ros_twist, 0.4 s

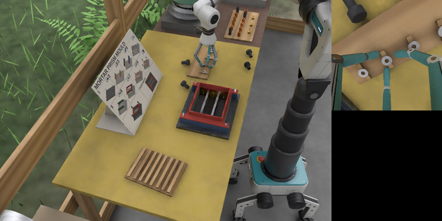R 411 -327 24, 0 0 -100, -97 -23 0, 36, tips 0 -24 200, 21 12 200, -21 12 200. Base. Camera 536 1020 1166, 5 -67 -74, -100 -3 -4

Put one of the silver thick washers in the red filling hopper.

twist: {linear: {x: -0.001, y: 0.001, z: 0.003}, angular: {x: 0.00, y: 0.00, z: 0.00}}
gripper: {position: 0.036}
thumb: {thumb_x: 0.000, thumb_y: 0.000, thumb_z: 0.000}
index: {index_x: -0.003, index_y: 0.000, index_z: -0.001}
middle: {middle_x: 0.000, middle_y: 0.000, middle_z: 0.000}
cmd_vel: {linear: {x: 0.000, y: 0.000}, angular: {z: 0.000}}
